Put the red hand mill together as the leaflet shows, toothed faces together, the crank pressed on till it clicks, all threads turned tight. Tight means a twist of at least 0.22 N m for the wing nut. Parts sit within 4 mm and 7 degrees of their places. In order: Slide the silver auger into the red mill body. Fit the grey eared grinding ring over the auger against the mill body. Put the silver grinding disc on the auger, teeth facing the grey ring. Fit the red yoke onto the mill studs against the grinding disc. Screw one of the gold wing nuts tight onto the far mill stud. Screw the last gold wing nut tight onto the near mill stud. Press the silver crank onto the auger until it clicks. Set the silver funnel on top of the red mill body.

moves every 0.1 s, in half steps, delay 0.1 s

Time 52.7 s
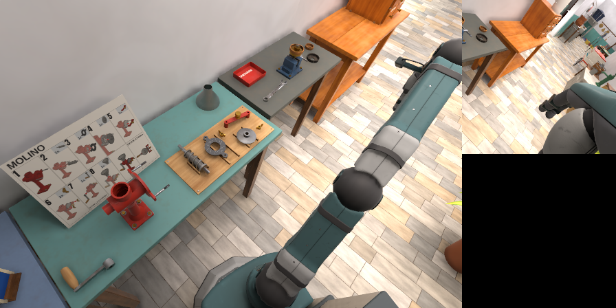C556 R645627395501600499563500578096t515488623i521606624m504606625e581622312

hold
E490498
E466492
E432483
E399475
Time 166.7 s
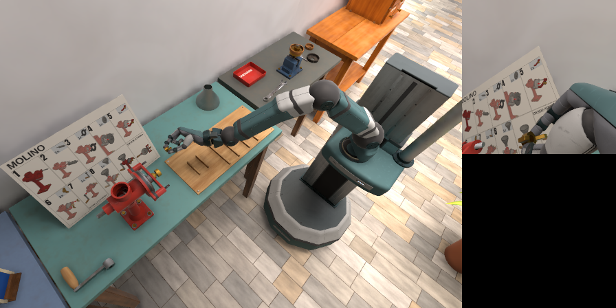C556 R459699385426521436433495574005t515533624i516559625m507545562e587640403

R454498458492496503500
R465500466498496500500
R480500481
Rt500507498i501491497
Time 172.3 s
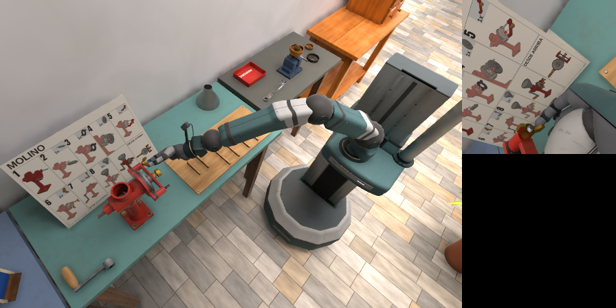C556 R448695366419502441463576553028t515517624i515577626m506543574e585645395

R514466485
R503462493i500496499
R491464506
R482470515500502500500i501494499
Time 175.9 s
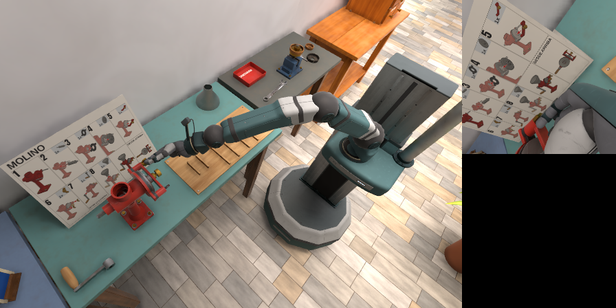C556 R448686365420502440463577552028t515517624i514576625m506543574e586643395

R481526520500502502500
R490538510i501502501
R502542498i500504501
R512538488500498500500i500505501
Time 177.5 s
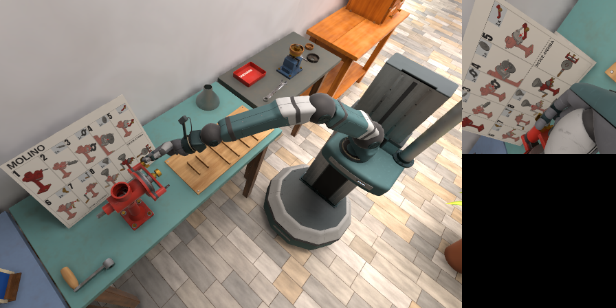C556 R446686366419502441463577553026t515517624i514573625m506543574e585645395

R493536505i501504500
R502532498
R503520495i500506500
Ri499506501
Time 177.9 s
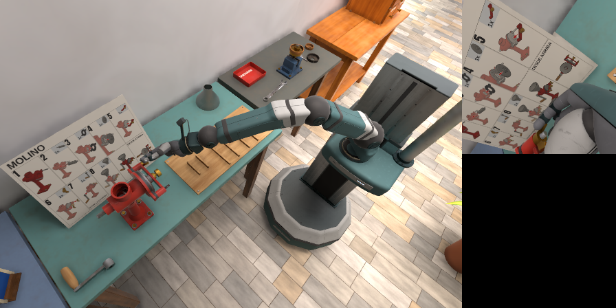C556 R444692368419501442463576553026t515517624i517572625m506543574e583648395

Ri498505501
Ri498504501
hold
hold
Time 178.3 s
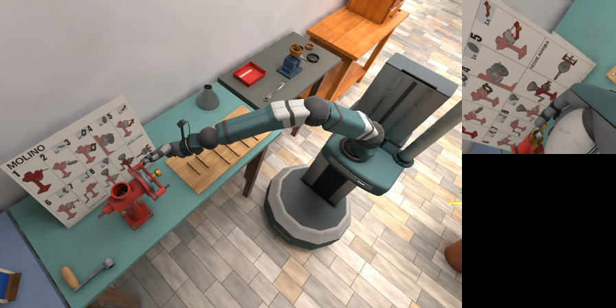C556 R444693368419501442463576553028t515517624i516577626m506543574e583648395

R503508495
R507512493500498498500i499501499
R510512490i499500499
R510508490
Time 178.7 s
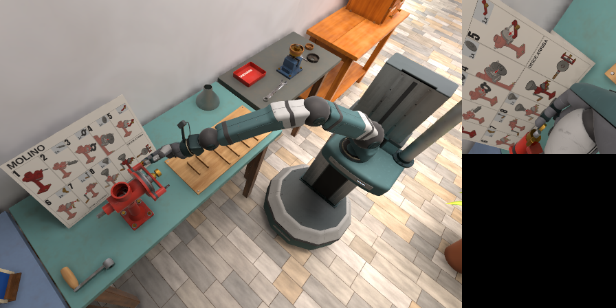C556 R445694368419501441463576553028t515517624i515578626m506543574e583648395

R510504490500498500500
R510502488i499499500
R512496486500498500500
R514490485i499498500
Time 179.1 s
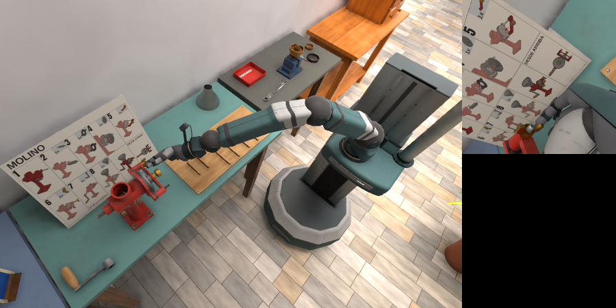C556 R447695366420502441463576553029t515517624i515579625m506543574e584647394

R516486485500498500500i499496500
R514482485
R510478488500498500500i500493499
R508478490i500490499
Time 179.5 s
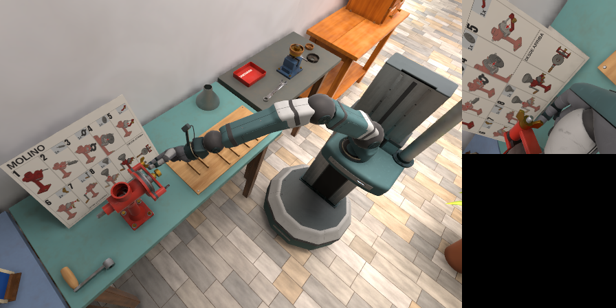C556 R449694364420502440462576552031t515517624i514583626m506543574e586644394

R506478491i501487499
R505476493i501484499
Ri502481499
Ri502479499
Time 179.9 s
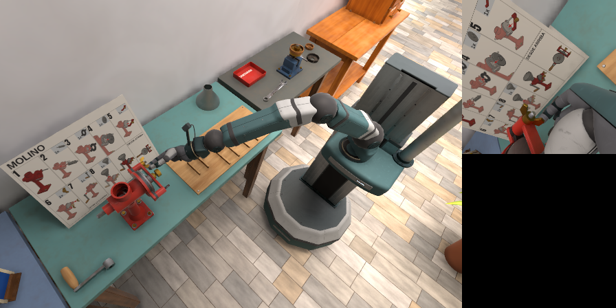C556 R450692363421503439463577552033t515517624i513587625m506543574e587643394

Ri503477498
Ri503475498
Ri504474497
Ri504473496
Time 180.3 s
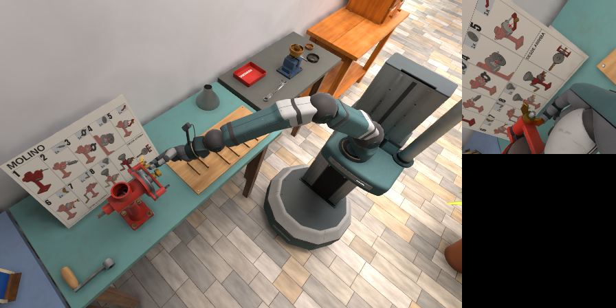C556 R450692363421503439463577552032t515517624i513586625m506543574e587643394

Ri504472496
Ri503471495
Ri503471495
Ri503471494
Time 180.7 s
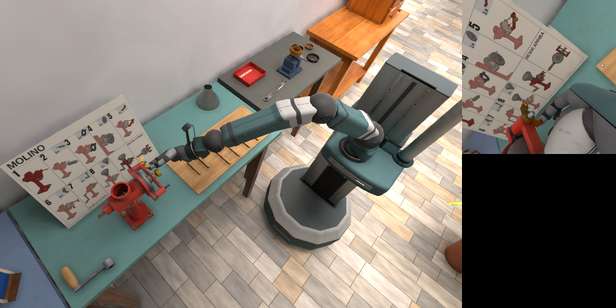C556 R450692363421503439463577552030t515517624i515582625m506543574e587643394

Ri504471494
R507474495i504470494
R507472493
R507470493i504470493
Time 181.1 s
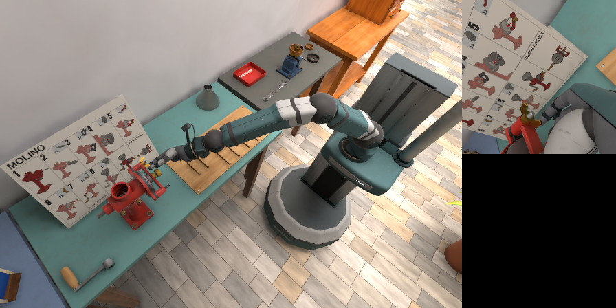C556 R450692363421503439463577552029t515517624i515580625m506543574e587643394

R505470495i504469493
Ri504468492
Ri504467492
Ri504466492
